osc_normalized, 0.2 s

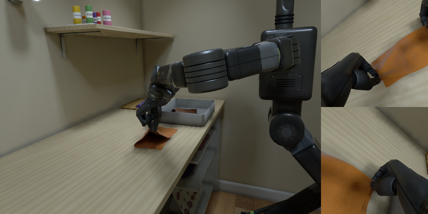R 543 12 822, -14 6 -99, 99 1 -13, 0, tips 16 49 122, 16 63 124, 7 45 62, -10 43 56, -22 42 51. L 454 249 887, -23 -11 -97, -97 -5 24, 0, tips 15 -40 125, 17 -52 126, 7 -45 63, -10 -43 56, -22 -42 51. Base. Camera 77 1053 1191, 38 -89 -24, -92 -39 -2

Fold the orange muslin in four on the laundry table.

[0.000, 0.000, 0.000, 0.000, 0.000, 0.000, 0.99, 0.000, 0.000, 0.000, 0.000, 0.000, 0.000, 0.000, 0.000, 0.000, 0.000, 0.000, 0.000, 0.000, 0.000, 0.000, 0.001, -0.002, 0.005, 0.001, 0.005, 0.004, 1.00, 0.000, 0.000, 0.000, 0.000, 0.000, 0.000, 0.000, 0.000, 0.000, 0.000, 0.000, 0.000, 0.000, 0.000, 0.000, 0.000, 0.000, 0.000]
